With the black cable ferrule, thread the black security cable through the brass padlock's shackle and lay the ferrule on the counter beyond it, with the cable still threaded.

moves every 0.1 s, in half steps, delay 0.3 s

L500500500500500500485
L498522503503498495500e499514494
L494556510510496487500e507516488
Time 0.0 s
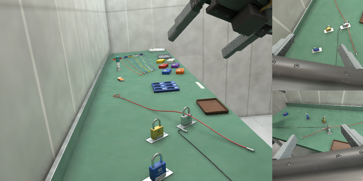C518 R594526443414530459455489588110e686541510 L523514363453562563588537529110e559483260

L489580514515496483472e517506484
L488594516516494482500e510504492
L492602521517492480485e493518503
L498600534516494482500e474538515
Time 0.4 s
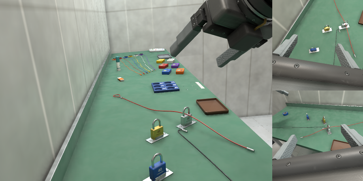C518 R594526443414530459455489588110e686541510 L522527366457562566590527533081e560485259

L505598545515494483487e461558525
L514592558511496486500
L520586566509496489488
R502500501 L528580573507498493500
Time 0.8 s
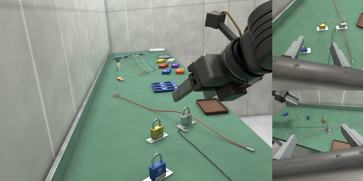C518 R594526443414530459455489588110e686541510 L522546372462560571591512539054e555493261

L531574575506498494488
L532572578506498494500
L530566570504498493500
L520538540502498497500
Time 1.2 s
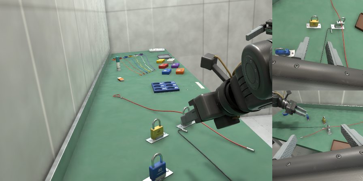C518 R594526443414530459455489588110e686541510 L527564388464558573591503541030e545514273

L507510511
hold
hold
hold
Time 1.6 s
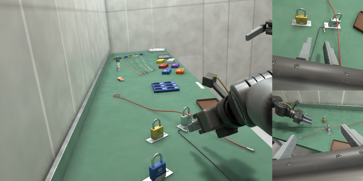C518 R594526443414530459455489588110e686541510 L531573397465558574590500543030e542528282

L498504503
L494524510
L491546518
L489554521
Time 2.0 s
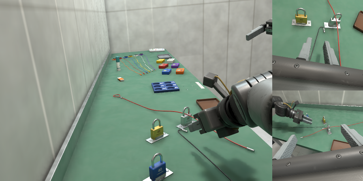C518 R594526443414530459455489588110e686541510 L530573398465557574590500543030e542528282

L490550520
L495538511
L499526506
L499512502
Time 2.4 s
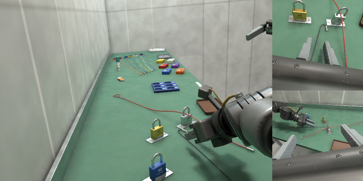C518 R594526443414530459455489588110e686541510 L528584402465558574591500542030e543536285

L500504500
L500504500500500500470
hold
hold
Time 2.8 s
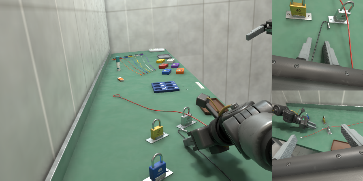C518 R594526443414530459455489588110e686541510 L528586402465557574590500543030e544539286

L498504499
hold
hold
hold
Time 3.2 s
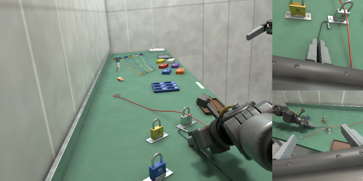C518 R595526443414530459455489588110e686541510 L528586402465557574591500543000e544539286

hold
hold
hold
hold
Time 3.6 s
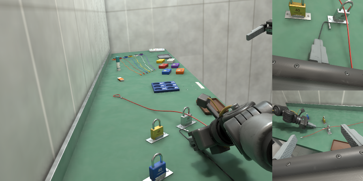C518 R594526443414530459455489588110e686541510 L528586402465557575591500542000e544539286

hold
L496498500
L495470497
L494436494
L492420490497500505500
L489422484495498511500
L481444477495496520500
L474468470492496528500
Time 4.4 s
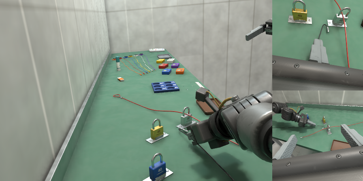C518 R594526443414530459454489588110e686541510 L527576401464557574590502543000e542532285

L472488469490496531500
L472496469490496531500
L474498470492494532500
L476498471491494530500e516506477
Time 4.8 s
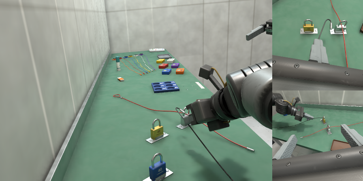C518 R594526443414530459455489588110e686541510 L523567396454554570588518544000e542527282

L485500479493496519500e510504487
Le505504496
hold
hold
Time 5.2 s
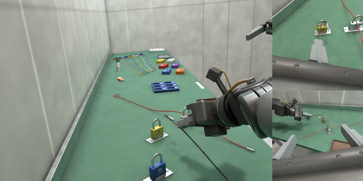C518 R594526443414530459454489588110e686541510 L518567390440548565580539545000e545528278

hold
hold
hold
hold
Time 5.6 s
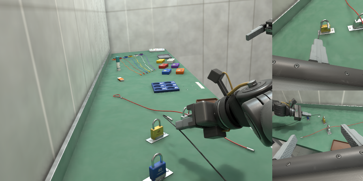C518 R594526443414530459455489588110e686541510 L517567389439547564579541545000e545528277

hold
hold
hold
hold
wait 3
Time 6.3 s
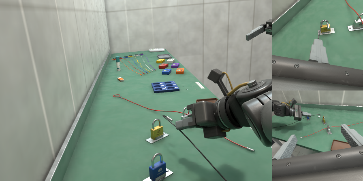C518 R594526443414530459455489588110e686541510 L517567389439547564579541545000e545528277

L500500500
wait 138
L498514508486492503500
L496528518474486505500
L494526522475486506500
L493520519481488505500e450498593
L490512513486492503500e454482589
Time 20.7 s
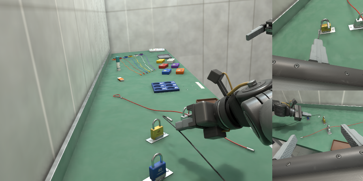C518 R594526442414530459455489588110e686541510 L517569390436550559577545545000e542532285

L484502511e475486560
L484504514497498501500e490498527
L486504515e498504515
L486502515e502504513
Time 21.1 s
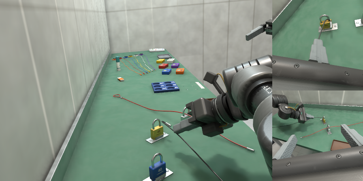C518 R594526443414530459455489588110e686541510 L515572395431554548572553545000e534531301

L488502516e501504510
L490500517e499502509
L490500517e500504512
L490500517
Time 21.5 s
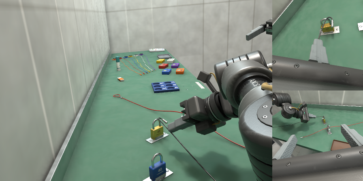C518 R594526443414530459455489588110e686541510 L512573398431555547572553545000e534532303

L490502520502500501500
L493506526503502502500
L496512530507506504500e517530480
L496512530510508506500e525540475
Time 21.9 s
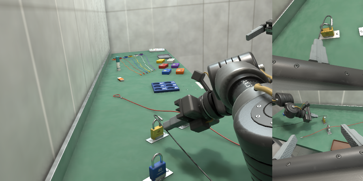C518 R594526443414530459455489588110e686541510 L510573402431554547572553545000e533533305

L491512525509506505500e522542490
L487510525e513532506
L491508518e505518510
L496502510502500501500e501506506
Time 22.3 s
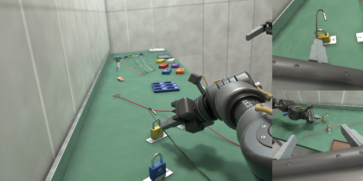C518 R594526443414530459455489588110e686541510 L508576408431550552572553545000e537541303

hold
hold
hold
hold
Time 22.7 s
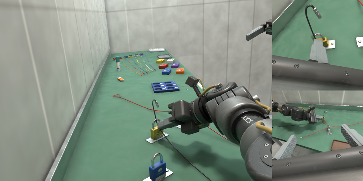C518 R594526443414530459455489588110e686541510 L507577411431549553572553545000e538543304

hold
hold
hold
hold
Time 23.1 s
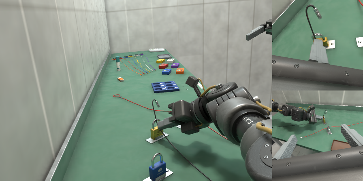C518 R594526443414530459455489588110e686541510 L507577411431549553572553545000e538543304

hold
L504474498
L509448489
L515440476
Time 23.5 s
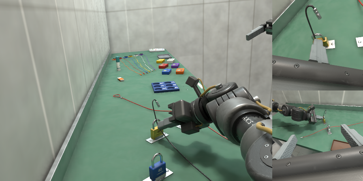C518 R594526443414530459455489588110e686541510 L507577411431549553572553545000e538543304

L520450463
L526470446
L529490433
L530508436
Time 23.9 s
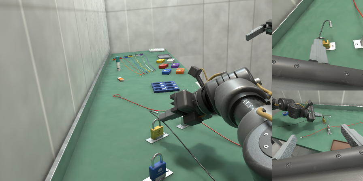C518 R594526443414530459455489588110e686541510 L510567407431549554572553545000e535537303

L525522447
L517532468
L508536484e563574452
L501524491e546556472
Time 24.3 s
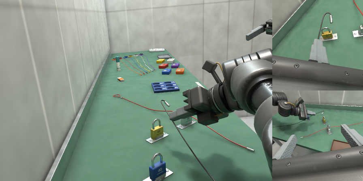C518 R594526443414530459454489588110e686541510 L517567394431549553572553545000e540535290

L499506494e521526489
Le506508499
hold
hold
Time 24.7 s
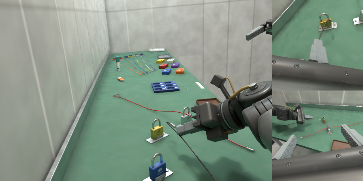C518 R594526443414530459455489588110e686541510 L517572391431549553572553545000e549545284

hold
hold
hold
L490504501
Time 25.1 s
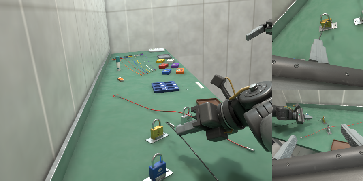C518 R594526443414530459454489588110e686541510 L518572391431549553572553545000e549545284

L479508499
L475510499
L478510498
L487506499
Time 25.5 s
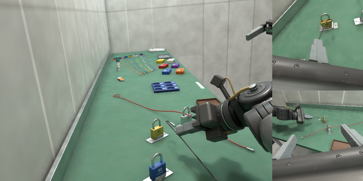C518 R594526443414530459455489588110e686541510 L516573391431549553572553545000e549545284

hold
hold
hold
hold
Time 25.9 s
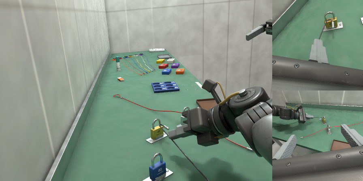C518 R594526443414530459455489588110e686541510 L512575391431549553572553545000e549545284

hold
hold
hold
hold
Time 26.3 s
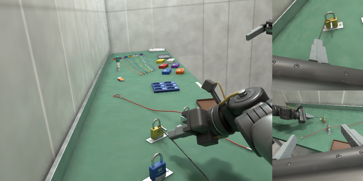C518 R594526443414530459455489588110e686541510 L512574391431549553572553545000e549545284

hold
L499498509
L498498515
L495500516
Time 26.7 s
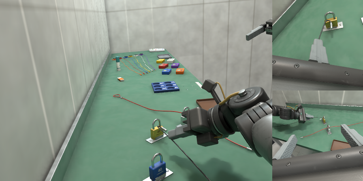C518 R594526443414530459455489588110e686541510 L512574391431549553572553545000e549545284

L492502514
L492500514
L493500512
L493500512
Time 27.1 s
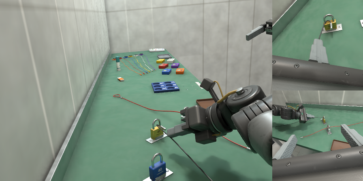C518 R594526443414530459455489588110e686541510 L511574394431549553572553545000e548546287

L493498512
L495500509
hold
hold
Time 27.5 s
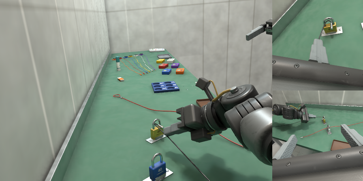C518 R594526443414530459455489588110e686541510 L509574397431549553572553545000e547547290

hold
hold
hold
hold
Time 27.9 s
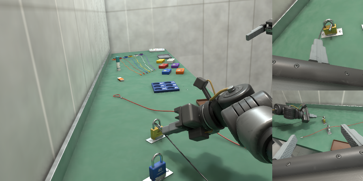C518 R594526443414530459455489588110e686541510 L509574397431549553572553545000e547548290

hold
L502500508
L502500515
L502502520
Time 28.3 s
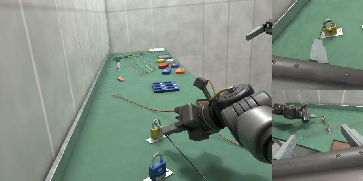C518 R594526443414530459455489588110e686541510 L509574397431549553572553545000e547548290

L499502521
L497502520
L496500518
L496498518
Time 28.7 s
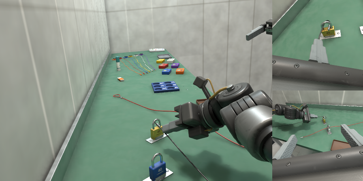C518 R594526443414530459455489588110e686541510 L509575401431549553572553545000e546550294

L497500517
L498500511
hold
hold
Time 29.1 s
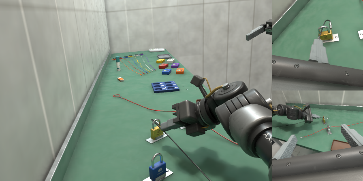C518 R594526443414530459455489588110e686541510 L508575404431549553572553545000e546552298

hold
hold
hold
hold
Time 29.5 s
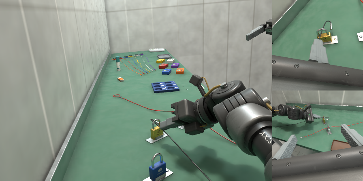C518 R594526443414530459455489588110e686541510 L508575405431549553572553545000e546553299

hold
hold
hold
hold
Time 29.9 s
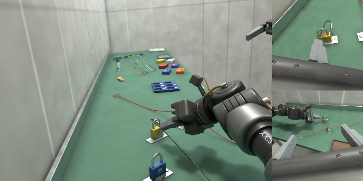C518 R594526443414530459455489588110e686541510 L508575405431549553572553545000e546553299

hold
hold
hold
hold
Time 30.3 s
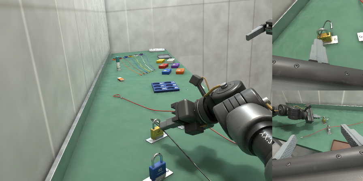C518 R594526443414530459455489588110e686541510 L508575405431549553572553545000e546553299

hold
hold
hold
hold
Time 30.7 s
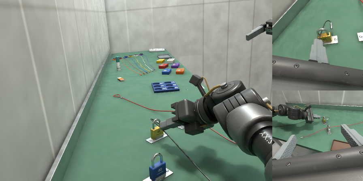C518 R594526443414530459455489588110e686541510 L508575405431549553572553545000e546553299

hold
hold
hold
hold
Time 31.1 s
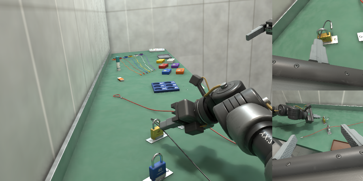C518 R594526443414530459455489588110e686541510 L508575405431549553572553545000e546553299

L498502508507502488500
L494506513514506473500
L494510513515506464500
L495512511515506464500
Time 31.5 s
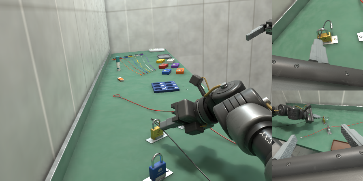C518 R594526443414530459455489588110e686541510 L508575406433550555574550546000e545552299

L494510513514506466500
L495506511513506468500
L499502506508504479500
L501500503
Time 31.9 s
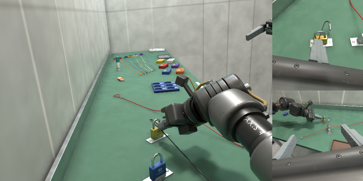C518 R594526443414530459455489588110e686541510 L507577409451559565586521546000e542548300

hold
hold
hold
L500500500500500500524
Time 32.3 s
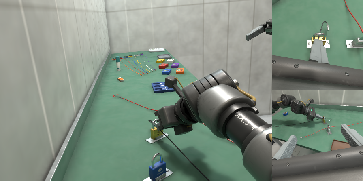C518 R594526443414530459455489588110e686541510 L507577410456560567588514546000e542547300

hold
hold
hold
hold
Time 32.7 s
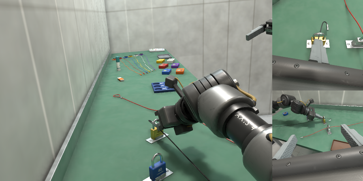C518 R594526443414530459455489588110e686541510 L507578410456560567588514546006e542547300

hold
L500494500
L502468504501498498500
L505442510503496495506
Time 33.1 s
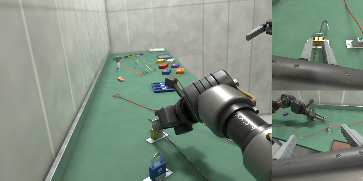C518 R594526443414530459455489588110e686541510 L507577410456560567588514546024e542547300

L507448530507492485500
L506470548509490477500
L503488537506494483500
hold
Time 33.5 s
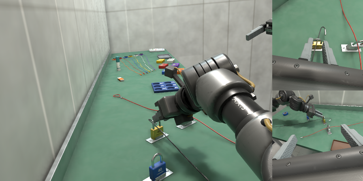C518 R594526443414530459455489588110e686541510 L508569413457560567587508549030e538544305

hold
hold
hold
hold
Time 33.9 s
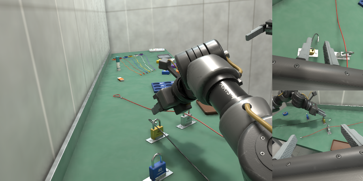C518 R594526443414530459455489588110e686541510 L508567417460561568586500551030e536543311

hold
hold
L480510528490500494511
L462524554480500487514
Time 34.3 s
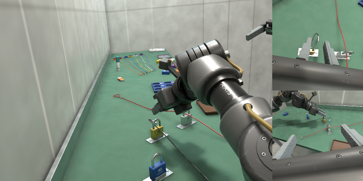C518 R594526443414530459455489588110e686541510 L508567417460562568586500551030e536543310

L467540557481500488500
L481552538490500494500
L491552518
L497544505
